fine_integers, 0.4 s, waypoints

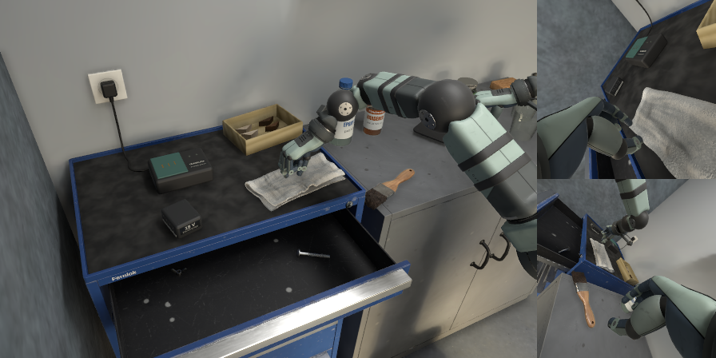R 437 -38 268, 23 22 -95, 67 67 32, 18, tips 13 18 104, 13 61 106, 5 37 63, -8 34 55. L 582 394 195, 1 6 -100, -21 -98 -6, 11, tips 13 -22 103, 14 -56 104, 5 -37 62, -8 -34 55. Camera -87 864 806, 68 -41 -61, -51 -86 0
43678,-3771,26833,11458,27557,4494,1821,1285,1781,10440,1266,6065,10554,538,3658,6262,-812,3367,5545,58200,39421,19457,-30605,3219,25,1133,1320,-2241,10344,1354,-5604,10449,483,-3664,6191,-819,-3398,5498

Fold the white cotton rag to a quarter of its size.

43706,-3698,26813,11456,27559,4498,1817,1298,1758,10442,1253,6073,10550,536,3660,6192,-810,3367,5555,58117,45080,16803,-30763,9,124,1606,1247,-1874,10431,1277,-5979,10529,478,-3667,6281,-842,-3400,5586
